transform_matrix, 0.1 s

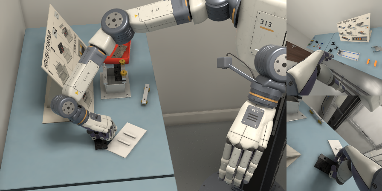R 428 -457 865, -3 9 -100, -66 75 9, 4, tips 17 32 106, 18 59 108, 6 43 73, -10 40 65, -21 39 58. L 629 68 1285, 0 0 -100, -100 0 0, 96, tips 15 12 123, 21 -106 124, 4 -106 125, -13 -107 122, -28 -104 102. Camera 1237 217 1998, -63 -40 -66, -52 85 -1
right matrix: -0.755 -0.655 -0.029 0.428 -0.655 0.751 0.088 -0.457 -0.036 0.085 -0.996 0.865; gripper: 0.004; thumb: 0.017 0.032 0.106; index: 0.018 0.059 0.108; middle: 0.006 0.043 0.073; ring: -0.010 0.040 0.065; little: -0.021 0.039 0.058
left matrix: 0.001 -1.000 0.000 0.629 -1.000 -0.001 0.000 0.068 0.000 0.000 -1.000 1.285; gripper: 0.096; thumb: 0.015 0.012 0.123; index: 0.021 -0.106 0.124; middle: 0.004 -0.106 0.125; ring: -0.013 -0.107 0.122; little: -0.028 -0.104 0.102

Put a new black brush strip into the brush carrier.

right matrix: -0.755 -0.655 -0.029 0.428 -0.655 0.751 0.088 -0.457 -0.036 0.085 -0.996 0.866; gripper: 0.000; thumb: 0.018 0.038 0.103; index: 0.019 0.052 0.105; middle: 0.006 0.043 0.070; ring: -0.010 0.040 0.062; little: -0.020 0.040 0.056
left matrix: 0.003 -1.000 0.000 0.629 -1.000 -0.003 0.000 0.068 0.000 0.000 -1.000 1.285
